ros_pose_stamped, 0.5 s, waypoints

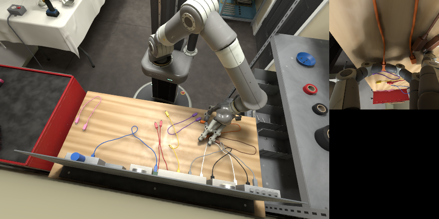R 363 349 865, 17 -47 -87, 98 15 11, 6, tips 0 -17 158, 30 111 168, 0 12 159, -30 108 170. Base. Camera 760 216 1666, -45 -11 -89, -30 95 3
pose: {position: {x: 0.3632, y: 0.3492, z: 0.8651}, orientation: {x: 0.638, y: 0.726, z: -0.125, w: 0.224}}
gripper: {position: 0.0056}
thumb: {thumb_x: 0.0000, thumb_y: -0.0166, thumb_z: 0.1581}
index: {index_x: 0.0303, index_y: 0.1108, index_z: 0.1682}
middle: {middle_x: 0.0000, middle_y: 0.0122, middle_z: 0.1594}
ring: {ring_x: -0.0303, ring_y: 0.1080, ring_z: 0.1697}
base: {forward: 0.0000, left: 0.0000, turn_left: 0.000}

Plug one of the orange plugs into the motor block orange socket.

pose: {position: {x: 0.3628, y: 0.3492, z: 0.8647}, orientation: {x: 0.637, y: 0.727, z: -0.127, w: 0.223}}
gripper: {position: 0.0217}
thumb: {thumb_x: 0.0000, thumb_y: -0.0234, thumb_z: 0.1577}
index: {index_x: 0.0303, index_y: 0.1218, index_z: 0.1602}
middle: {middle_x: 0.0000, middle_y: 0.0212, middle_z: 0.1603}
ring: {ring_x: -0.0303, ring_y: 0.1247, ring_z: 0.1564}
